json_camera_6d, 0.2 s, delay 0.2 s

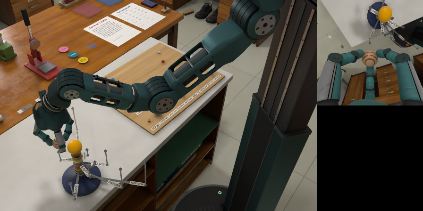R -298 110 1061, -2 73 69, 100 4 -2, 32, tips 0 -25 152, 21 12 152, -21 12 152. Base. Camera 1167, 2 -73 -69
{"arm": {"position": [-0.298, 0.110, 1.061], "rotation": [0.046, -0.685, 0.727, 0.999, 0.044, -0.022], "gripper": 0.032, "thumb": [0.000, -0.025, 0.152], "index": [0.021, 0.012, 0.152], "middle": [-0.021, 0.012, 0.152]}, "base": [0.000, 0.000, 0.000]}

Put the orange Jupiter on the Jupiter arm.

{"arm": {"position": [-0.298, 0.108, 1.062], "rotation": [0.046, -0.684, 0.728, 0.999, 0.043, -0.022], "gripper": 0.018, "thumb": [0.000, -0.018, 0.149], "index": [0.014, 0.007, 0.149], "middle": [-0.013, 0.006, 0.148]}, "base": [-0.002, 0.000, 0.045]}
